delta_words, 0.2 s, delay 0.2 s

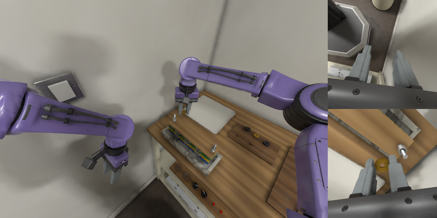R 96 415 432, 0 100 -1, -100 0 0, 25. L -193 485 172, -27 91 -30, -74 0 67, 39. Base. Head -3 43. Camera 1446, 0 68 73, 100 0 0

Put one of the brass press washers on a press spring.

R left 42 up 12 away 10 tipaway 0 close 5 L right 0 B500500500
